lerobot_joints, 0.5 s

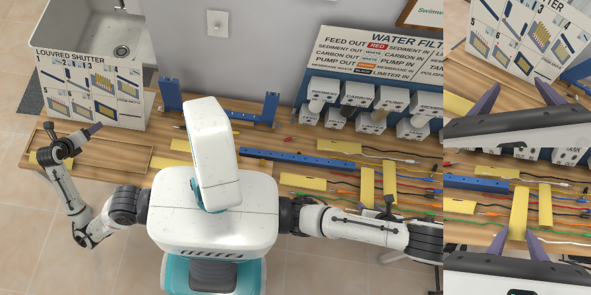R joints 24 137 -99 128 -112 -15 -156, 182 -547 826, 53 -7 -85, -13 -99 0, 49. L joints -11 32 57 126 63 -98 17, 376 498 914, 70 -6 -71, 34 -85 41, 96. Torso joints 306. Base. Camera -209 -33 2106, 42 2 -91, 7 -100 0
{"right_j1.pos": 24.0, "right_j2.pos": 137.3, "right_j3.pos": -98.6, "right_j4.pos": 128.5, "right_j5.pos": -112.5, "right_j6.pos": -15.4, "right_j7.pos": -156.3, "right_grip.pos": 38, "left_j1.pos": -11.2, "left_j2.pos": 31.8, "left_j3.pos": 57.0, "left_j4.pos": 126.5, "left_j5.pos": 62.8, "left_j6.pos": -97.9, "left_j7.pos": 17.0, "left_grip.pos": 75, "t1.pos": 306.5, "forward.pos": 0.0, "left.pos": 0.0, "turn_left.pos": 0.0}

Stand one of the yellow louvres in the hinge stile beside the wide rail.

{"right_j1.pos": 47.3, "right_j2.pos": 137.6, "right_j3.pos": -87.7, "right_j4.pos": 138.2, "right_j5.pos": -113.7, "right_j6.pos": 25.3, "right_j7.pos": -139.7, "right_grip.pos": 30, "left_j1.pos": -11.1, "left_j2.pos": 31.9, "left_j3.pos": 56.9, "left_j4.pos": 126.3, "left_j5.pos": 62.8, "left_j6.pos": -97.9, "left_j7.pos": 17.0, "left_grip.pos": 75, "t1.pos": 306.2, "forward.pos": 0.0, "left.pos": 0.1, "turn_left.pos": 0.0}
